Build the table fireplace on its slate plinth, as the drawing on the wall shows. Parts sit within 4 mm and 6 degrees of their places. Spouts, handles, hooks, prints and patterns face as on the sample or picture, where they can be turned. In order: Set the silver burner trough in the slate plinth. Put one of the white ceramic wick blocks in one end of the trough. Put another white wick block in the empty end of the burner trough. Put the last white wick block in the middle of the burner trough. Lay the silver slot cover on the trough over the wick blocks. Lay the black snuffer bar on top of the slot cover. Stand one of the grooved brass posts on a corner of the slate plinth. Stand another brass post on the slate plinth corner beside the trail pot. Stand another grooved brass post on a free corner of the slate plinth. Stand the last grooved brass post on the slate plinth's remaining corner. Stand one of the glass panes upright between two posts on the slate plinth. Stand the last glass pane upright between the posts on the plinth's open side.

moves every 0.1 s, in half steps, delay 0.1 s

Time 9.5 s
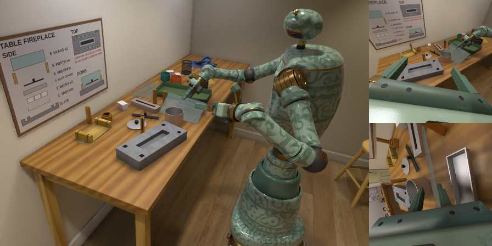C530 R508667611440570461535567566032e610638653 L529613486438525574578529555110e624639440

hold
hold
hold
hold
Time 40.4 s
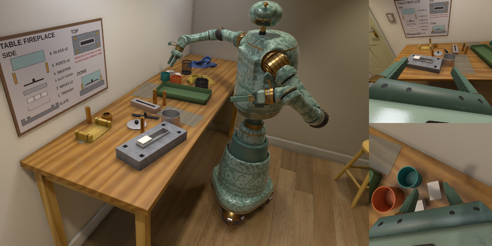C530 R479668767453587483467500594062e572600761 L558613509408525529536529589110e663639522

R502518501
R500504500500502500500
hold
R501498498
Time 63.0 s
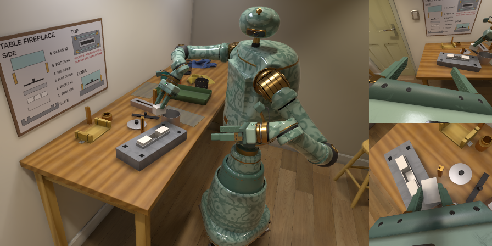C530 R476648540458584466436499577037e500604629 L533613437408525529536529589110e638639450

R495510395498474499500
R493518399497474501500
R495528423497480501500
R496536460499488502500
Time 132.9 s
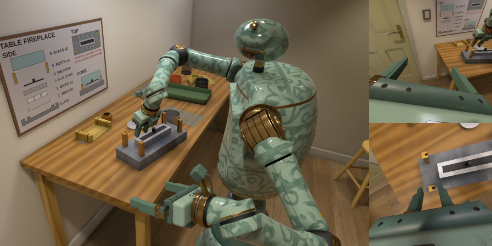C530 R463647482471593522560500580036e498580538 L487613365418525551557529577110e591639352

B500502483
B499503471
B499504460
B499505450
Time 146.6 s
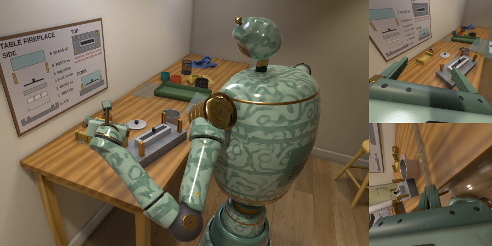C530 R548664589428568487554566552004e652601578 L441613445473525593594529519110e510639366

R465458502526500476500e452470525
R463458501526500476500e441466527
R459454502526500476500
R457454501526498476500
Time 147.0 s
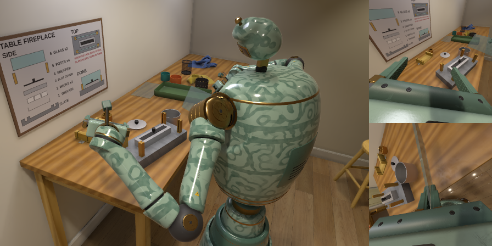C530 R542656589442581501565546561004e644595582 L441613445473525593594529520110e510639366

R455454500526498478500
R453454499526500478500
R451454501526500476500
R448452502526498476500
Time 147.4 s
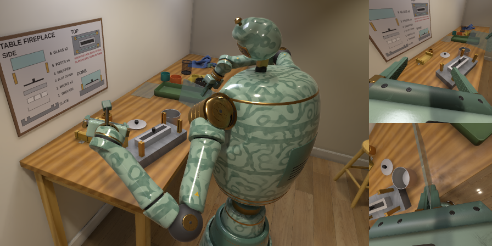C530 R532647589459590517571520567004e626586587 L441613446473525593594529519110e510639366

R460462500520498482500
R481480499509500493500
R498494499503500499500
hold
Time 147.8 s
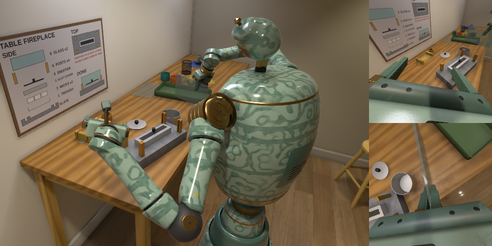C530 R524640589472591530572500569004e610578586 L441613445473525593594529519110e510639366

hold
R496482494502490501500
R492468488502480501500
R481462478501472503500
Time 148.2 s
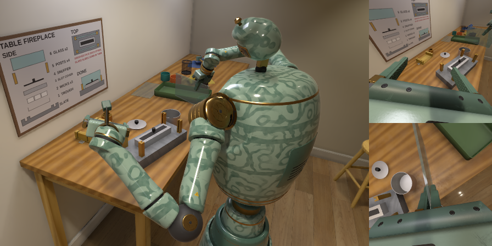C530 R523639589472591529570500571004e610577586 L441613445473525593594529519110e510639366

R469464469499466502500
R461470462500464500500
R459478457502464501500
R458482454501466503500
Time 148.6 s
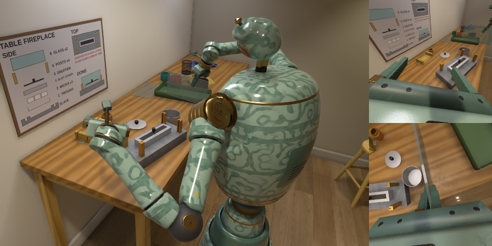C530 R516631582465592519547500588004e605574584 L441613445473525593594529519110e510639366

R459486455501466503500e467490492
R459488455501464503500
R458490454501464503500
R458492454501464503500
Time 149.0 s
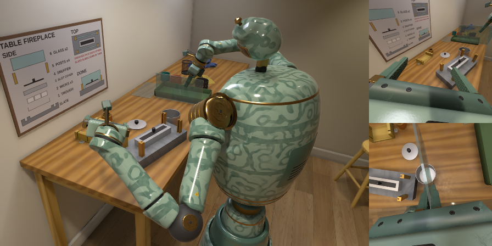C530 R506629571460591509521500598004e597573583 L441613445473525593594529519110e510639366

R459494455502464501500
R459496455500464500500
R458496454499466502500
R459496455501466503500
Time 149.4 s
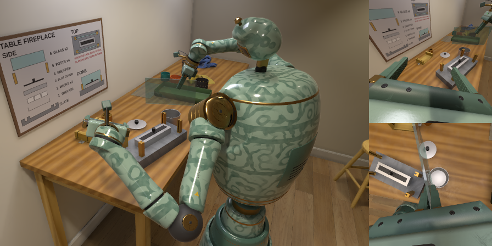C530 R498628563460592499496500600004e590574581 L441613445473525593594529519110e510639366

R462496454501464503500
R460496453499464502500
R459496455499466502500
R459496455499466502500
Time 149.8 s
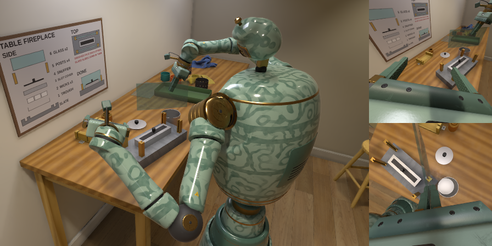C530 R488628551462592486466500594004e577576576 L441613445473525593594529519110e510639366

R461496455501464503500
R461498455501464503500
R461498455499466502500
R461498455499466502500
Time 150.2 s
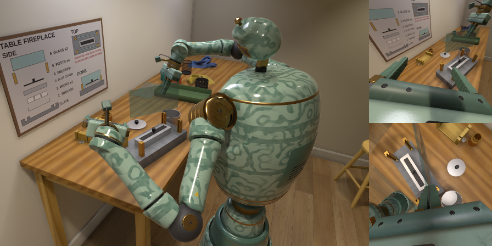C530 R480628542466591478444500583004e569578571 L441613445473525593594529519110e510639366

R463498456499466502500
R468498460499470502500
R473500469499474502500
R484510481501484503500
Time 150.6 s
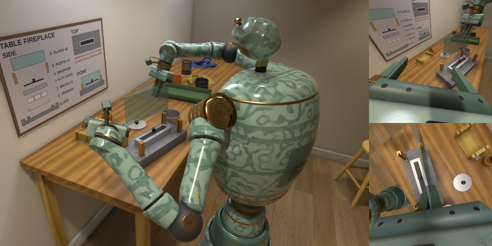C530 R471629533474591469424500565004e558580561 L441613445473525593594529520110e510639366

R494518493
R500512500
hold
hold
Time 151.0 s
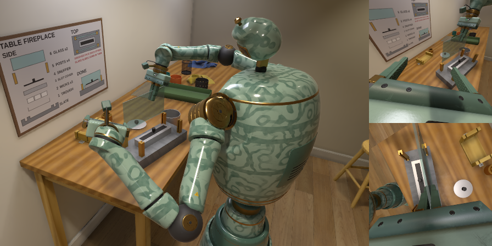C530 R469632530475591468420499560004e554582558 L441613446473525593594529519110e510639366

R503496499498500499500
hold
hold
R500500500497500501500
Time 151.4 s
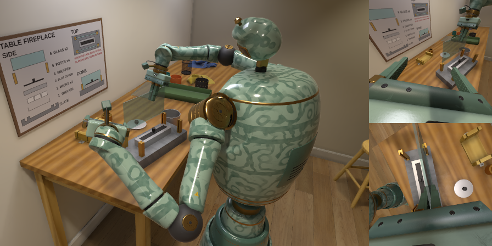C530 R469632530476591468420500560004e554582558 L441613445473525593594529519110e510639366

R500504500
R500506500
R502506501
R502504501
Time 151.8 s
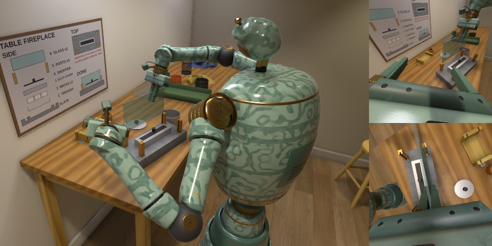C530 R469633530476591467420500560004e554583558 L441613445473525593594529519110e510639366

R502506501
R500512500
R501518498
R501524498
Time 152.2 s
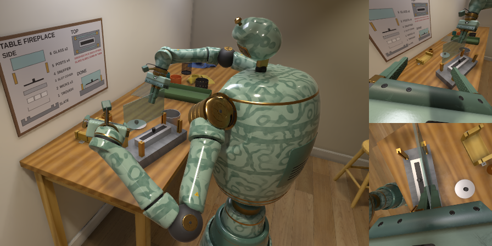C530 R469636531476591467420500560004e554585558 L441613445473525593594529519110e510639366

R502530501
R502536501
R503540499497500501500
R501538498
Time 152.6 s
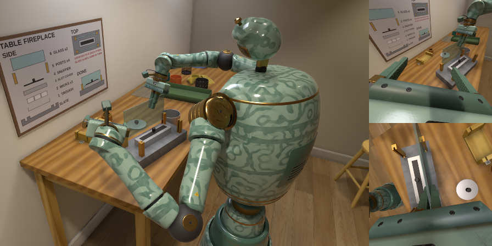C530 R469644531476591467420500560004e554590559 L441613445473525593594529519110e510639366

R502534501
R500520500
R500508500
hold
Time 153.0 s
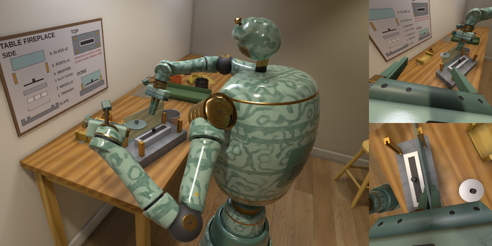C530 R469651531475591467420500560004e554594558 L441613445473525593594529519110e510639366

hold
hold
R501502498500500500540
R501502498499500502540
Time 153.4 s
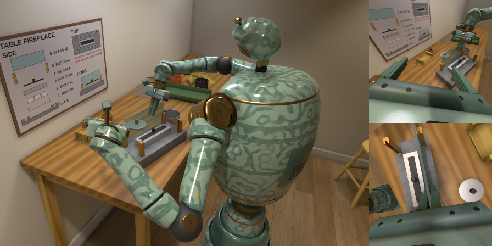C530 R469651531476591467420500560004e554593558 L441613445473525593594529519110e510639366

R503502499500500500540
R502500501500500500540
R500500500500500500540
R500498500500500500534
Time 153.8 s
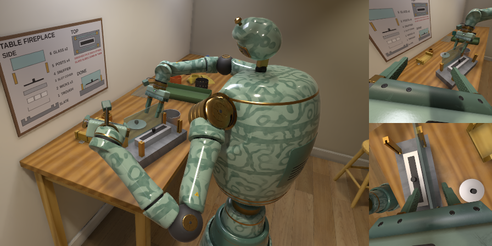C530 R469652531475591467420500560071e554594559 L441613445473525593594529519110e510639366

hold
hold
hold
R500494500
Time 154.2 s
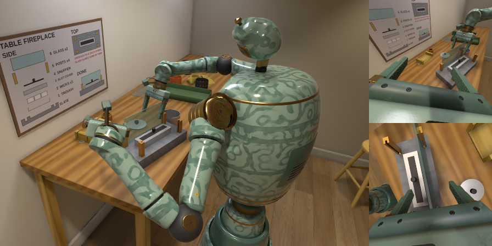C530 R469651530475591467420500560090e554594558 L441613445473525593594529519110e510639366

R500486500
R501468498
R503450499
R502432501
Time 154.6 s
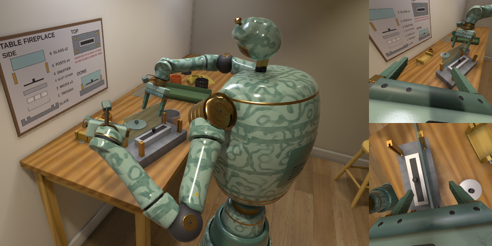C530 R469645530475591467420500560090e554590559 L441613445473525593594529519110e510639366

R502420501
R500424500
R501438498
R501466498
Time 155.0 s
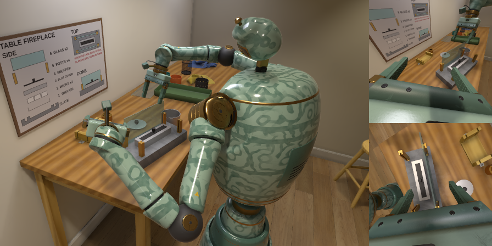C530 R469630531475591467420500560090e554583558 L441613445473525593594529519110e510639366

R500490500
R502498501
hold
hold
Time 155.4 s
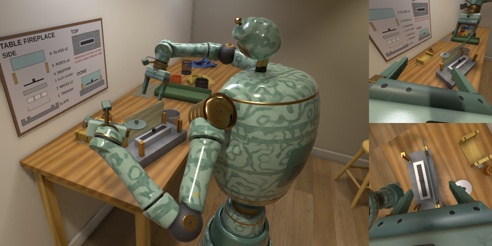C530 R469628530475591467420500560090e554580557 L441613445473525593594529519110e510639366

R500500500
B500497502
B500493507
B500487512
B499482517
